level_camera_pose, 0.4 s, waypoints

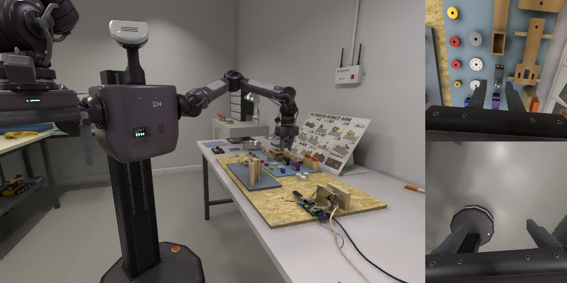R -273 111 321, 0 100 0, -73 0 -68, 110. L 380 304 1061, -1 100 0, 97 1 22, 33. Base. Camera 410, -1 23 97, 100 3 0
R432528330500600500427500432110 L595576515499600500597501522033 B500500500

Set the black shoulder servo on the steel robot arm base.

R431528330500600500427500432110 L597576516500600500597500522033
